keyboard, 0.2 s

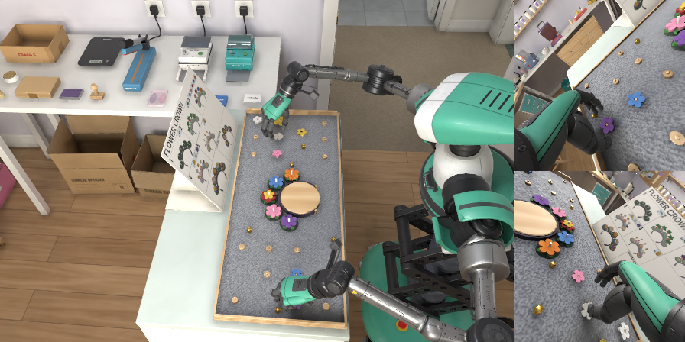R 20 1115 1132, -1 100 0, -78 -1 -62, 43, tips 15 18 125, 24 76 125, 7 76 126, -10 40 66, -22 39 60. L 51 1144 518, 1 100 0, 97 -1 -24, 51, tips 14 -13 124, 24 -80 125, 6 -80 126, -10 -40 66, -21 -39 59. Base. Camera 1190, -3 76 65, 100 5 0

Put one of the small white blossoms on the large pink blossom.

R> d3 f17 w18 e1 L> x1
